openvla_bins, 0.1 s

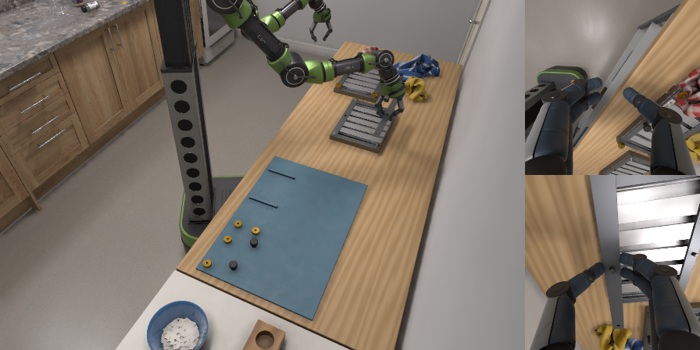R 509 -247 1607, 0 73 69, -88 -33 35, 19, tips 0 -19 145, 12 17 146, -12 17 146. L 300 -716 2055, 0 73 68, 100 -1 0, 30, tips 0 24 145, 12 -23 146, -12 -23 147. Base. Camera 1904, 0 -72 -69

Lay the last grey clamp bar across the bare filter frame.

128 128 128 128 128 128 7 128 128 128 128 128 128 128 128 128 128 128 128 128 128 128 60 128 128 128 128 128 128 128 128 128 128 131 130
